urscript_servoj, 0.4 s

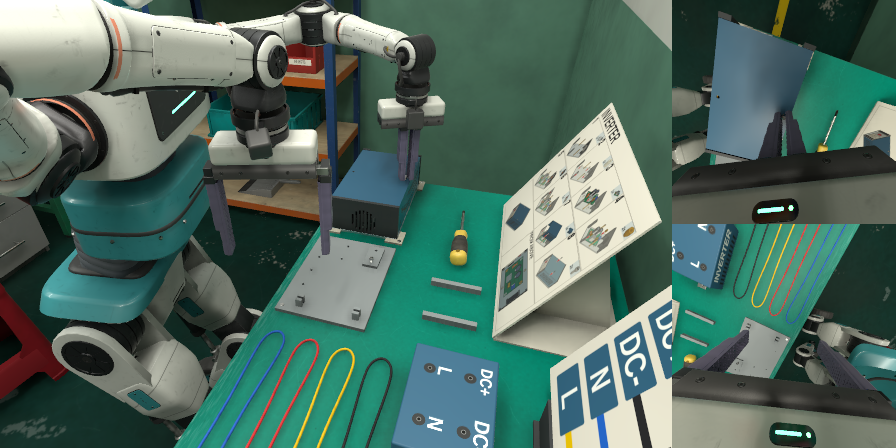R joints 142 45 -126 129 -59 73 -27, 328 -186 189, 0 0 -100, -100 -7 0, 128. L joints 95 37 -97 84 -85 87 149, 528 208 96, 0 0 -100, 98 21 0, 8. Torso joints 323. Base. Camera 474 -690 579, -10 82 -57, 99 10 -3
servoj([2.4808, 0.7849, -2.2040, 2.2462, -1.0348, 1.2813, -0.4634]) # right
rq_move(0) # right
servoj([1.6621, 0.6489, -1.6849, 1.4686, -1.4884, 1.5194, 2.5969]) # left
rq_move(239) # left
set_torso([0.323])
set_base([0.000, 0.000, 0.0000])

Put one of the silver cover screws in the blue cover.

servoj([2.4798, 0.7839, -2.2039, 2.2443, -1.0337, 1.2821, -0.4646]) # right
servoj([1.6440, 0.6472, -1.6602, 1.4646, -1.5044, 1.5346, 1.8989]) # left
rq_move(254) # left
set_base([0.000, 0.000, -0.0005])
